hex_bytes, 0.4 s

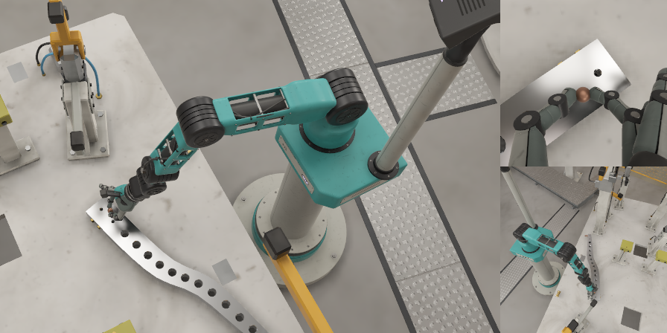R -231 1877 726, -55 83 -9, -24 -5 97, 11, tips 0 -14 121, 19 75 118, 0 12 122, -19 71 120. Camera 1946, 9 90 43, 100 -10 0

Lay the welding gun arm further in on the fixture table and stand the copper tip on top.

7F880A831800800800FFF800800800800800800800800800800800800
